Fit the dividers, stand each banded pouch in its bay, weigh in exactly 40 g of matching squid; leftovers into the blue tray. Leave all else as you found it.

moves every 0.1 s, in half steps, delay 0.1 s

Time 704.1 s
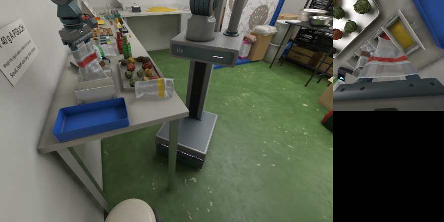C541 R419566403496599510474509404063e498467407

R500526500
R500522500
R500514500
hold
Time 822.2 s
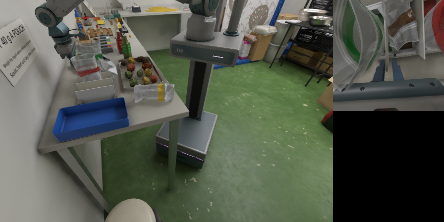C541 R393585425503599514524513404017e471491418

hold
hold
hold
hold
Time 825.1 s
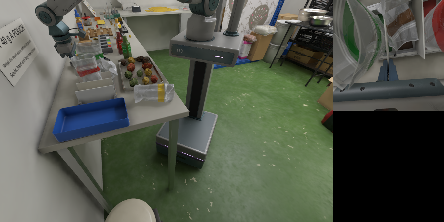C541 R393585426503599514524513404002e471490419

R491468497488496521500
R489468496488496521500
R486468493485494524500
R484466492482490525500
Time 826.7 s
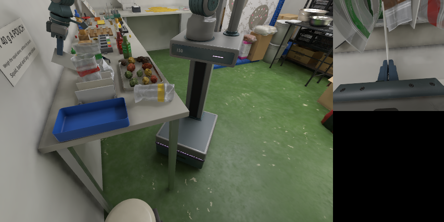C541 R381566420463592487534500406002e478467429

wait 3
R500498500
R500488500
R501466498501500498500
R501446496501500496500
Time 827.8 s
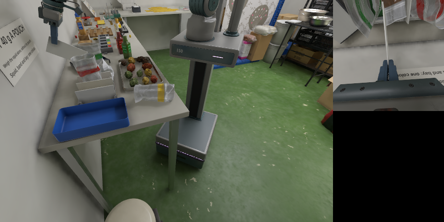C541 R382553419466593487534500406002e482464428

R506432496503500492500
R510432495506500489500
R515434495507500488500
R514448497504500489500
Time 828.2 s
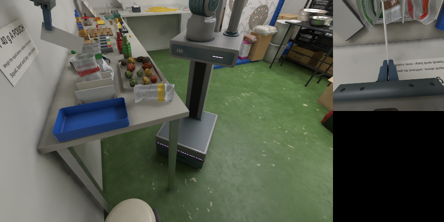C541 R383539418472595490535500406002e485461428

R507472498503500492500
R502492501
hold
hold
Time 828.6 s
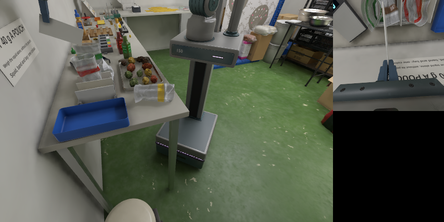C541 R384534417476597492535500406002e485461428

hold
hold
R503496499
R517478489502500494500
R535460475504500489500
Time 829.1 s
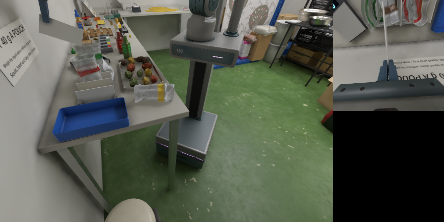C541 R385534417476597491535500406002e485460428

R554462447502498488500
R564478425497498490500
R570492409495498492500
R572500403496498494500
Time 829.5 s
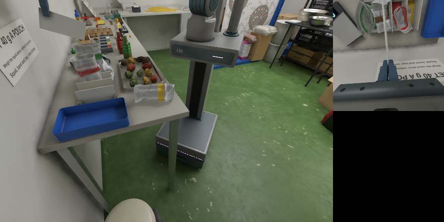C541 R394527408483598492535498406002e490457425

R573508401496496494500e545488463
R572514403494496493500e541494464
R562528406493498491500
R555544409493498489500
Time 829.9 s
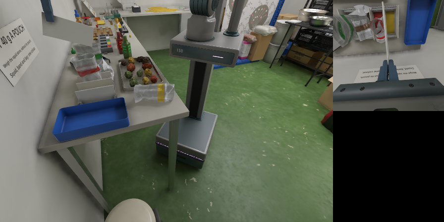C541 R409528388487598488537494407002e499455419

R544562416492498486500
R537572422492500486500
R530578430492500486500
R526580435492500486500
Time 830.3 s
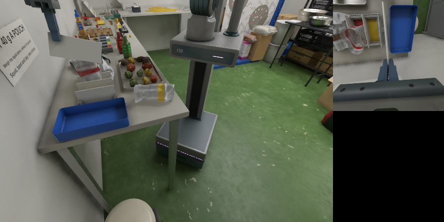C541 R418540371496599483537486408002e500460412

R515582454495500485500
R506580472497500484500
R498580489500498483500
R493580495502498484500
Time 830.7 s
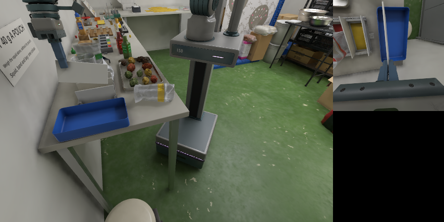C541 R422554361504598480535480409002e494470407

R492582499504500484500
R492580497501500485500
R494576500501500485500
R496566500502500488500e470568495
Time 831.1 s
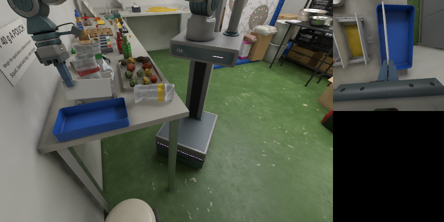C541 R421573360517597482533477408002e484484406

R497540501
R500514500501500498500
R500498500
hold
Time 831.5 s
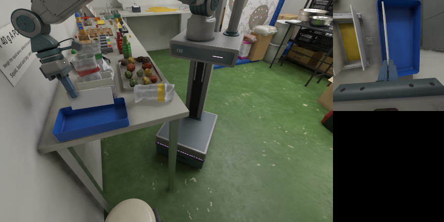C541 R420582360522596483532476408002e480494406

hold
hold
R497510503499500497500
R494522504500500494500
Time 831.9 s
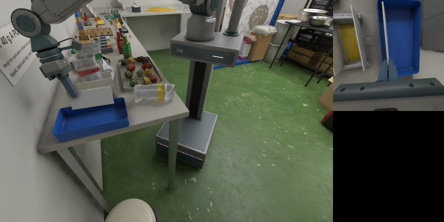C541 R420582360522596483532476408002e480494406

R493532506501500492500
R494530504500500494500
R493528506500500494500
R493526506500502494512
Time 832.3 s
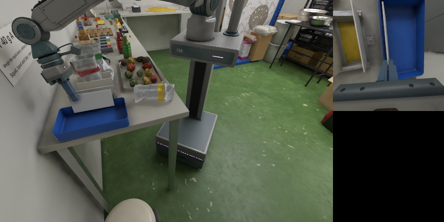C541 R419587360526595483531475408002e477500407

R496520505
hold
hold
hold
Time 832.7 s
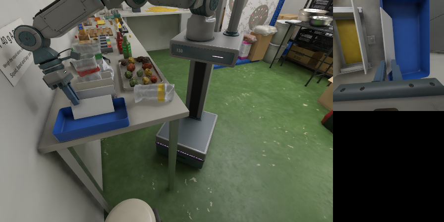C541 R418591361529594483529474408014e474505408

hold
hold
hold
hold
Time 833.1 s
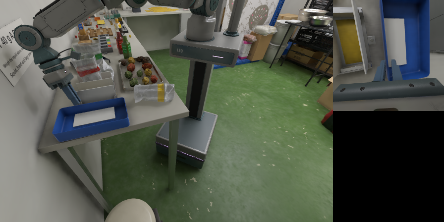C541 R418591361529594483529474408014e474505408

hold
R500478504
R502456511
R502442518500502500500
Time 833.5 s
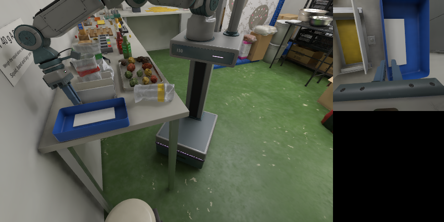C541 R418590362529594483529474408014e475504408

R505444521504506501500
R507446522507518505500
R511448521512530509500
R513450524513536511500
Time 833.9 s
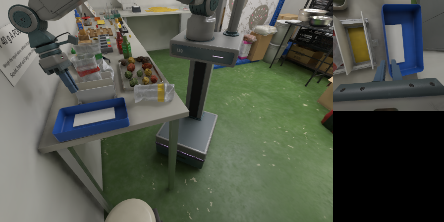C541 R418580365528595483527476407014e478492409

R512452526515538512500e553436483
R512452526516538510500e555444484
R514452526516538510500e554450486
R514452526516538510500
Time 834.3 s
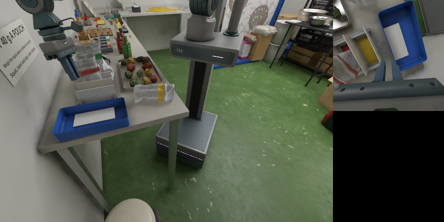C541 R421570370517598486503486401014e489478406

R513452528513538511500
R510454529513538511500
R508458535516538510500
R504464542514538507500
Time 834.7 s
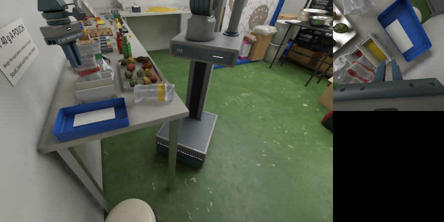C541 R424559376505600493474495404014e499469404

R499468549511538506500
R492476563505540504500
R486482574502542501500
R479490580500542500500
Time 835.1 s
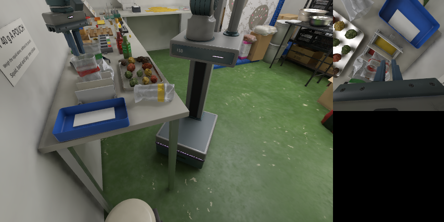C541 R424552386500600500449500414014e504464405

R477494581500540500500
R476494583500540500500e484498513
R478492583500542500500
R478492583500542500500
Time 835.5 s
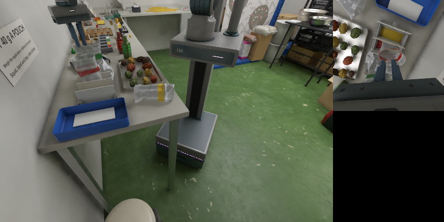C541 R419550403500600500426500433014e502462409

R476492583500542500500
R478494577500538500500
R482496566500532500500
R489496541502520501500
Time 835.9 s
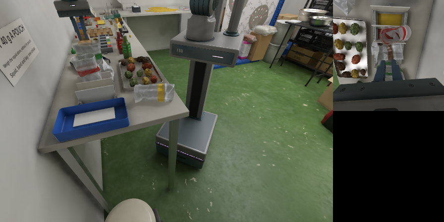C541 R415549419500600499410500457014e497462412

hold
hold
R501500498500500500500
R502504501499500502540
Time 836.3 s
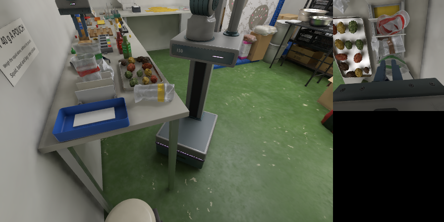C541 R413548425500600500406500465014e496462414

R514516503499500508540
R531530503499498519540
R544540503499498527534
R549546505499496532500
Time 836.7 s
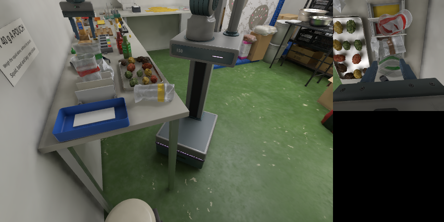C541 R416552425494600500406494465054e500459413

R547550507500498534500
R543554505500498534500
R535560504500498530500e513476524
R524568505499498525500e479482539
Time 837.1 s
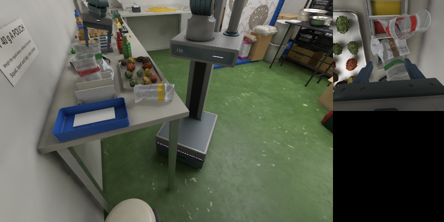C541 R426562426471596499411473464078e511452414

R509576503e445496546
R497580501500500506500e417510557
R492578499e430530523
R490564498e461548473
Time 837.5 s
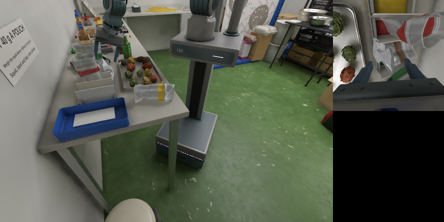C541 R429577427460592499415463463078e501450422

R491540495e487542455
R494516493e496522475
Re500506494
hold
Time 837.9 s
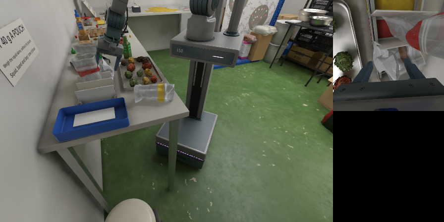C541 R427586427460592499415463463078e496458418

hold
R500500500
hold
R497510501
